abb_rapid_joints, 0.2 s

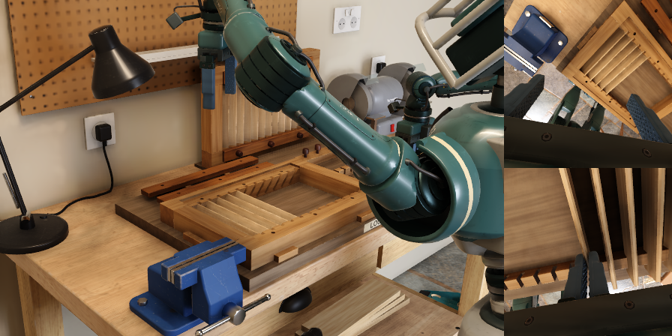R joints 125 69 -123 125 -79 84 -129, 362 -289 77, 0 0 -100, 1 -100 0, 5. L joints 152 46 -125 82 127 -109 59, 420 318 347, 0 0 -100, 50 -87 0, 110. Torso joints 353. Base. Camera -411 1038 621, 67 -65 -36, -69 -72 2
T_ROB_R: MoveAbsJ [125.5,68.7,-122.8,124.6,-79.5,83.6,-128.6], vmax, fine, tool0;
T_ROB_R: g_MoveTo 4.8;
T_ROB_L: MoveAbsJ [151.6,45.7,-124.9,81.5,127.1,-109.3,59.0], vmax, fine, tool0;
T_ROB_L: g_MoveTo 110.0;
Set_torso [353.1];
Set_base [0.0,0.0,0.0];

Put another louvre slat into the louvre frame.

T_ROB_R: MoveAbsJ [127.4,68.4,-120.7,124.0,-76.8,86.5,-128.8], vmax, fine, tool0;
T_ROB_R: g_MoveTo 0.0;
T_ROB_L: MoveAbsJ [151.7,45.8,-124.9,81.6,127.1,-109.4,59.1], vmax, fine, tool0;
Set_base [-0.1,-0.2,0.0];
